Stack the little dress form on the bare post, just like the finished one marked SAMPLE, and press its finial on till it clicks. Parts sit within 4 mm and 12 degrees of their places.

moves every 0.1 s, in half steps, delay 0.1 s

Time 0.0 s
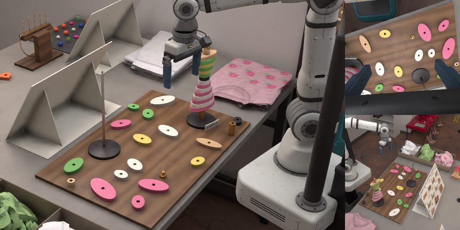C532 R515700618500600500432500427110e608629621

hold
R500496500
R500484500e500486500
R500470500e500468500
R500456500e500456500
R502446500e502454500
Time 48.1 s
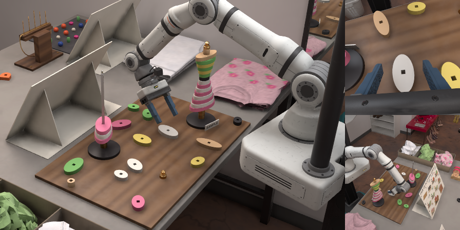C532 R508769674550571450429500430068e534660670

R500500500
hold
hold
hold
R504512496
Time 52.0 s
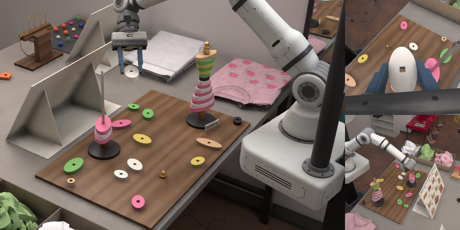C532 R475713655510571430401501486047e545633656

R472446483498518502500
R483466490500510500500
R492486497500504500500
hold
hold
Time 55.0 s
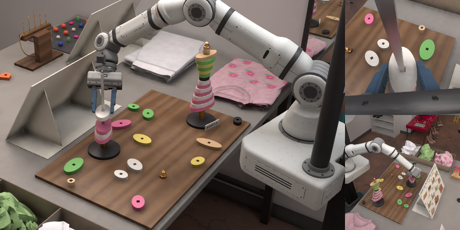C532 R454748643499571429400500501047e529657655

R498520502
R498512502
hold
R498504500500500502521
hold
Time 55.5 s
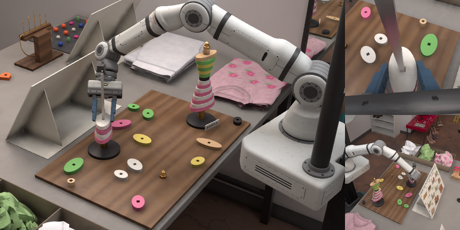C532 R454754643499571429400500501047e527661656

R498500502500500500500
R500498500
hold
hold
R500498500
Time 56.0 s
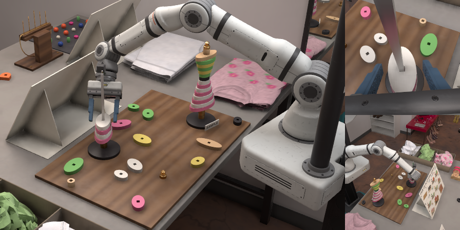C532 R454755644499571429400500501068e527661656

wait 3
R502492514
R501486532500502500500
R506482560500514500500
R512488577500526500500
R518502572500542500500
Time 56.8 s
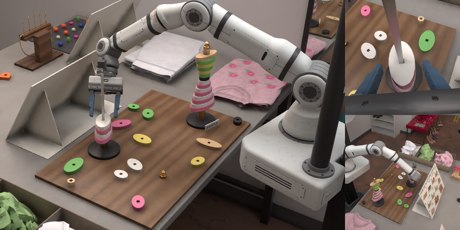C532 R454752650497571430400500505068e529660659

R518520558500552500500
R520528550500556500500
R520528552500558502497
R522528554500558502500
R522530554500558500500
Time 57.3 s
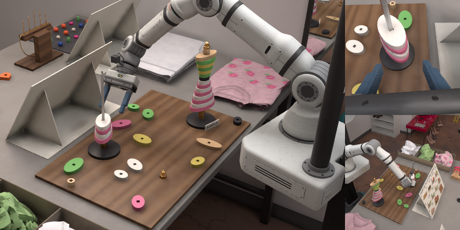C532 R459757666467571437412500547068e537651667

R522532554500558500500
R522532552500556500500
R521532548500552500500
R516532540502544500500
R511532527502530500500
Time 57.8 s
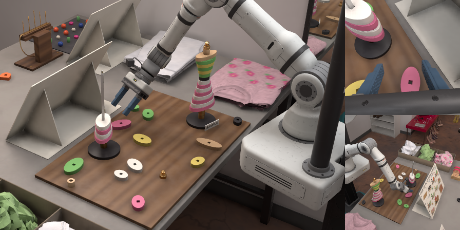C532 R464764679441570461445500584065e543646671

R505528513500516500500
R500518504
R500506502
hold
hold
